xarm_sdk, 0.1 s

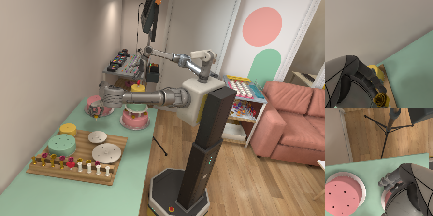R 703 72 340, 7 91 -41, -3 -41 -91, 104, tips 9 -10 133, 25 112 135, 6 113 135, -11 113 131. L 533 510 146, 2 3 -100, -67 -75 -3, 22, tips 15 -30 134, 26 -67 135, 7 -68 135, -11 -46 60. Base. Camera -629 1175 1027, 56 -66 -50, -70 -70 15
right.set_servo_cartesian([703.2, 72.4, 339.8, -114.3, -0.1, -4.2])
right.set_gripper_position(850)
right.move_thumb(8.8, -10.0, 133.1)
right.move_index(24.9, 112.3, 134.9)
right.move_middle(6.5, 112.7, 135.3)
right.move_ring(-11.4, 113.1, 131.3)
left.set_servo_cartesian([532.5, 509.8, 145.7, -178.1, 0.3, -41.8])
left.set_gripper_position(178)
left.move_thumb(15.2, -29.6, 133.7)
left.move_index(25.8, -66.9, 135.2)
left.move_middle(6.8, -68.3, 134.9)
left.move_ring(-11.0, -46.2, 60.1)
base.move(0.0, 0.0, 0.0)

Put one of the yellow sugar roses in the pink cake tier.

right.set_servo_cartesian([703.1, 72.5, 339.8, -114.3, -0.1, -4.2])
right.move_thumb(8.8, -9.9, 133.1)
right.move_index(24.9, 112.2, 134.9)
right.move_ring(-11.4, 113.0, 131.4)
left.set_servo_cartesian([586.3, 487.5, 148.5, -177.8, 0.0, -45.7])
left.set_gripper_position(58)
left.move_thumb(16.0, -41.8, 130.9)
left.move_index(24.6, -60.1, 133.3)
left.move_middle(6.6, -62.6, 132.9)
left.move_ring(-11.0, -46.0, 60.4)
base.move(0.0, -0.2, 0.0)
